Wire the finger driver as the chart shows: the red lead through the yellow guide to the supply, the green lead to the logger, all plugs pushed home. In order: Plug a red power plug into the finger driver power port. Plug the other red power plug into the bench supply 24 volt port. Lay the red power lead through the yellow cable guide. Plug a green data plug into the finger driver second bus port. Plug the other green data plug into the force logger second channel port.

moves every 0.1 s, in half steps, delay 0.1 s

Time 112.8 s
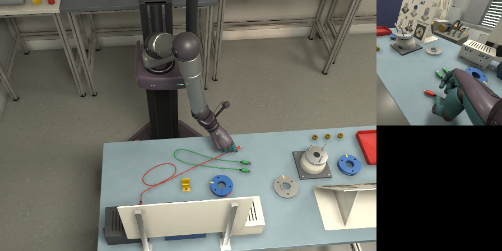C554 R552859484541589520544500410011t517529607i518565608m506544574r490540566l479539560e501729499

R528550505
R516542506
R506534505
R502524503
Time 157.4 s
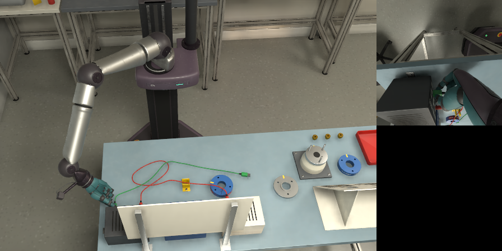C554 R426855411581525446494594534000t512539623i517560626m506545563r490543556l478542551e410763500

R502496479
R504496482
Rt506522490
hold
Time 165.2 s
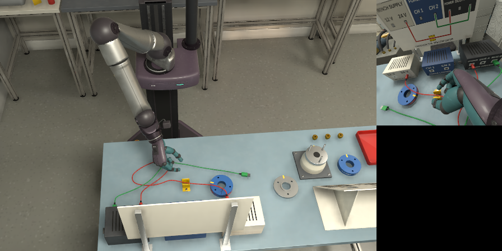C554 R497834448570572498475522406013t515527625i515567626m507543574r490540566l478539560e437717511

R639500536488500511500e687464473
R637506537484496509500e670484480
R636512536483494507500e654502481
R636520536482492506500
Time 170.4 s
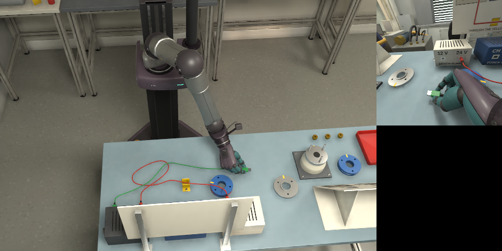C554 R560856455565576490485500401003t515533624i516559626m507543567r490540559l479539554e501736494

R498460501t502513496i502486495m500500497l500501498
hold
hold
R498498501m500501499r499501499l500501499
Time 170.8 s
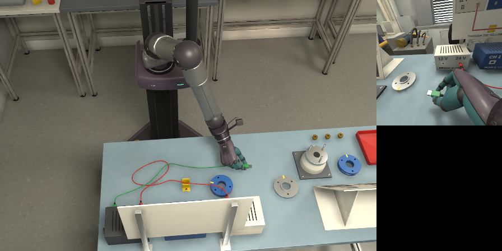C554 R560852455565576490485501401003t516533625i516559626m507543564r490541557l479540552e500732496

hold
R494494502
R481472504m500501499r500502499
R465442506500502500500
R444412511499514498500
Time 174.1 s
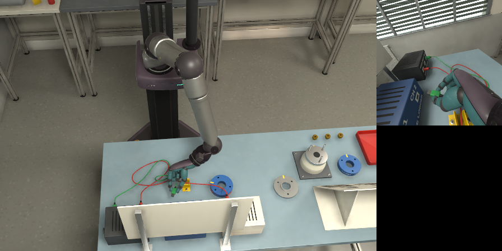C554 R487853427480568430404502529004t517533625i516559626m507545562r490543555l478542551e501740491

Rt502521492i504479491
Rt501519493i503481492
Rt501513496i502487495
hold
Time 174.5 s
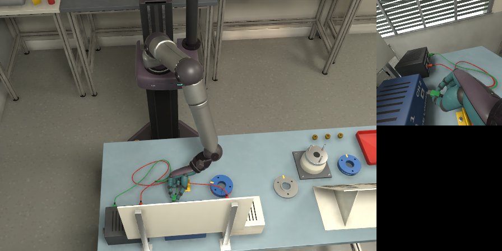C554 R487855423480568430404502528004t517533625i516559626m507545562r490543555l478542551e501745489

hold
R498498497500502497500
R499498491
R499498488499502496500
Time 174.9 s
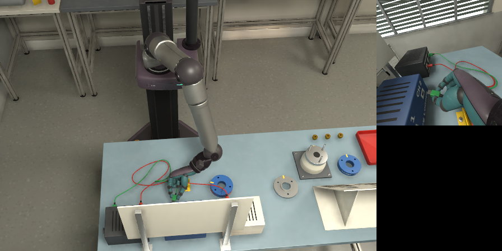C554 R487855422481569430404503529004t517533625i516559626m507545563r490543555l478542551e501745488

R499498488500502497500
R497498490
R499498491499502498500
R501502494
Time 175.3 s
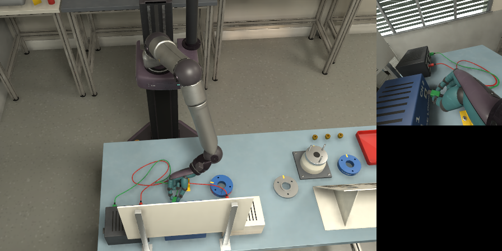C554 R487855420481569430405504530004t517533625i516559626m507545563r490543555l478542551e500746488

R503506498
R503506498
R502502496503500500500
R499494491510500500500
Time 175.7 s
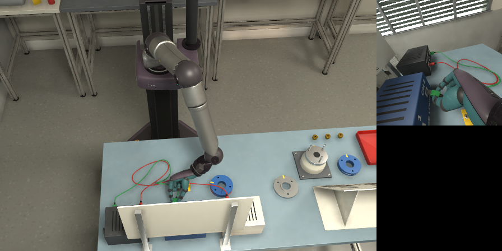C554 R488856419481569430405504530004t517533625i516559626m507545563r490543555l478542551e500747487

R495488486520500500500t500515495i502484494
R492484481528500502500t500518494i503481493
R489484481530500501500t501520493i504479492
R490488485523498501500t502517494i503481493
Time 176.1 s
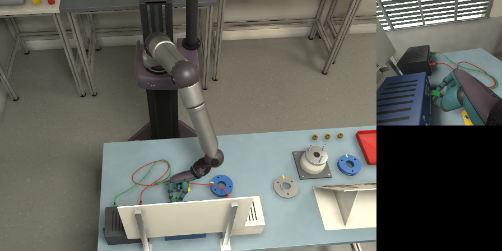C554 R488855418480576438405500531004t515534624i516559626m507545563r490543555l478542551e497747486

Rt503520493i504479491
Rt505522492i504475489
R497498495t506524490i504472487
Rt506525490i502469485
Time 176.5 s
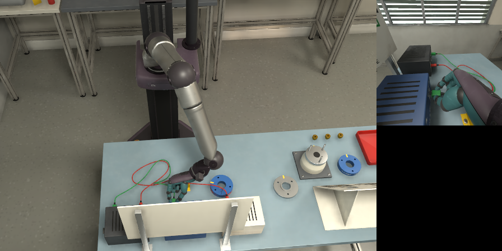C554 R487854417480581444405497530002t514536624i517560626m507545562r490543555l478542551e494747485

Rt507525489
R498498494i505470486
R496496488503500500500t508525489
R496496483
R493498480
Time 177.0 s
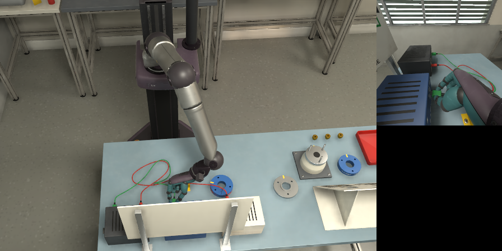C554 R487854417480581445405497530002t513536623i516560626m507545562r490543555l478542551e494747485

R494498477500500500500
R495494476t511524490i506470486
R495494476
R497496478t507524490
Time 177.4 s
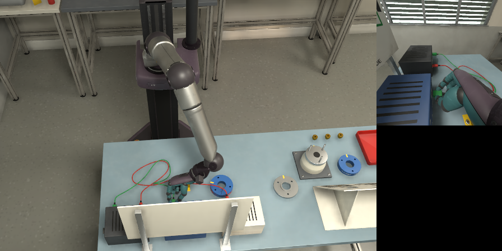C554 R487854415480582447405496530001t510537623i515561626m507545562r490543555l478542551e493748485

hold
R496498483
hold
hold
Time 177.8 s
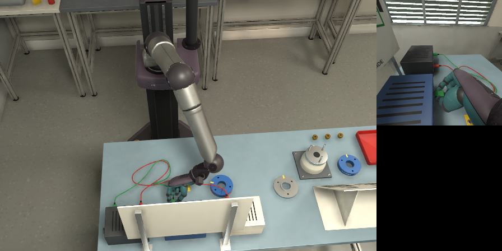C554 R486854414480582447405496531000t506538622i515561626m507545562r490543555l478542551e493748484

hold
Rt513523491
hold
R498498494
R497500495
hold
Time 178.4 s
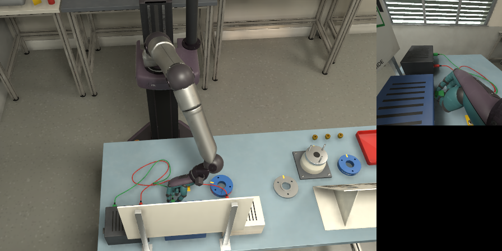C554 R486854414480582446405496531000t506539622i515561626m507545562r490543555l478542551e493748484

R497500490
R498498487
R497496485t514523491
R497496485
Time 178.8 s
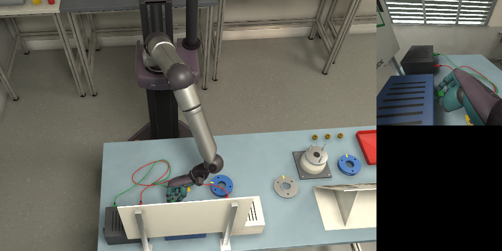C554 R486854414480582446405496530000t506539622i515561626m507545562r490543555l478542551e493749484

R497498485
hold
hold
hold
R497498495t508512497i503484495
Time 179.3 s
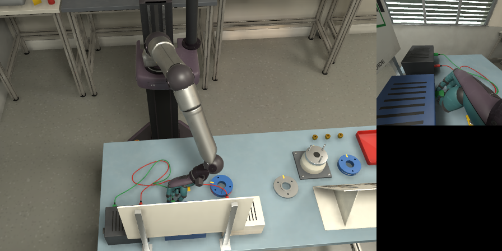C554 R486854413480582447405496530000t506539622i515561626m507545562r490543555l478542551e493749484

R496498501t500501500i500499500
Rt500498500i500502500
R497496502t500496500i499504500
R496474512t503490501i499508499m500500502r500499502l500499501
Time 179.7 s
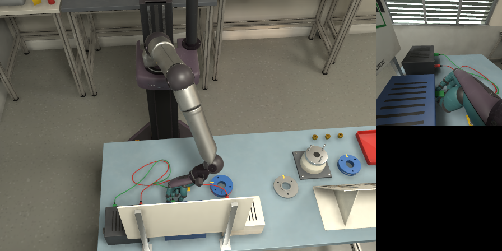C554 R486854413480582446405497530003t505536622i515563627m507545563r490543555l478542551e493748484

R495448528t508489502i500506499m500497504r500496504l501498505
R493428552500492500500t508492502i500503499m500499505r500499505l500499503
R488426573500484500500t506497501m499499507r500499503l501499505
R484434585500472500500i500499500m499500506r500501504l500500503e488396565
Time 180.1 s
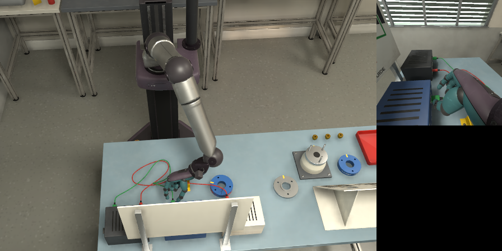C554 R486846418481581445404496528016t513526624i515569625m507543567r490541560l478541555e492741487

R483444586500464500500m500500505r500500504
R483454583500458500500t501500500l500500502
R485460579500456500500m500500502r500500502
R486464576500456500500r500500502
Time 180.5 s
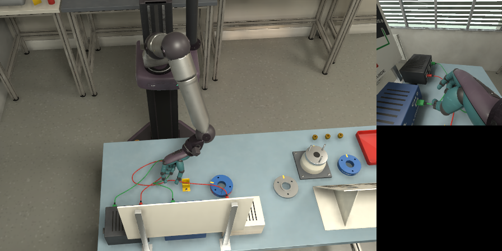C554 R483836433495581442400497504015t515526624i515568626m507543573r490541564l478540558e489721501

R485466575500456500500l501499501
R485468575500456500500r500499501
R484468578500456500500m500501501
R484468580500456500500
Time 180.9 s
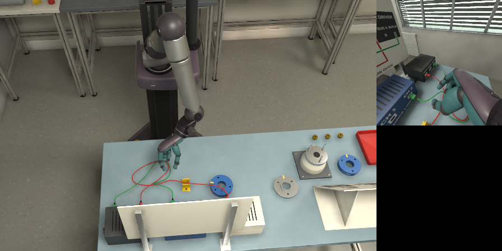C554 R482831444508581442402496482015t515526624i515568626m506543574r490540566l479539559e486713510

R484468580500458500500
R485470575502464499500
R488474565502472499500
R493484545500482500500
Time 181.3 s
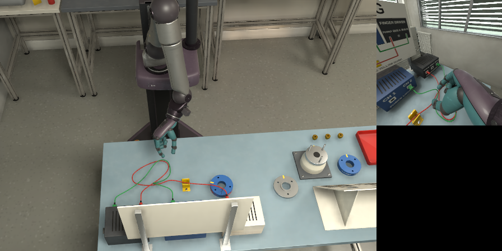C554 R480825458522581446409497458016t515526624i515568626m506544575r490540566l479539559e479703524

R495492523
hold
R498498501
hold
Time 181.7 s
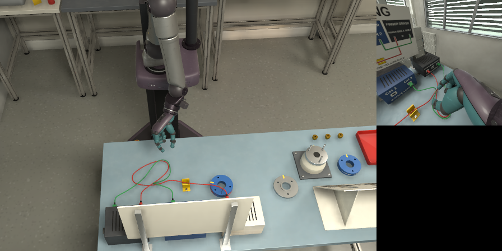C554 R480824461524581447411496454016t515526624i515568626m506544575r490540566l479539559e478702526

hold
hold
hold
hold
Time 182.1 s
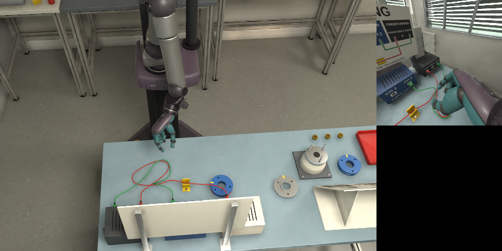C554 R480824461524581447411496454016t515526624i515568626m506544575r490540566l479539559e478702526

hold
hold
hold
hold
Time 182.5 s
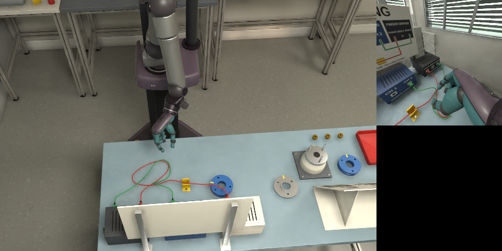C554 R480824461524581447411496454016t515526624i515568626m506544575r490540566l479539559e478702526

done
